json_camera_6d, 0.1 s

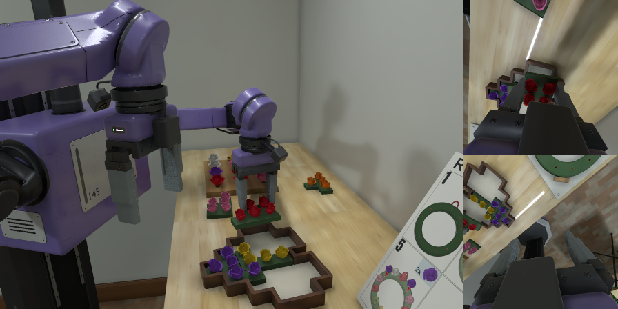R -110 59 488, 5 95 31, -40 30 -87, 94. L 57 104 800, 5 95 30, 95 -14 29, 60. Base. Camera 1208, -5 -95 -30
{"right": {"position": [-0.110, 0.059, 0.488], "rotation": [0.917, 0.081, -0.390, -0.396, 0.298, -0.868], "gripper": 0.094}, "left": {"position": [0.057, 0.104, 0.800], "rotation": [-0.319, -0.273, 0.907, 0.946, -0.141, 0.291], "gripper": 0.060}, "base": [0.000, 0.000, 0.000]}

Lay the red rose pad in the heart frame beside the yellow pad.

{"right": {"position": [-0.110, 0.059, 0.489], "rotation": [0.917, 0.081, -0.391, -0.396, 0.298, -0.868], "gripper": 0.094}, "left": {"position": [0.057, 0.114, 0.800], "rotation": [-0.260, -0.283, 0.923, 0.964, -0.124, 0.234], "gripper": 0.055}, "base": [0.000, 0.000, 0.000]}
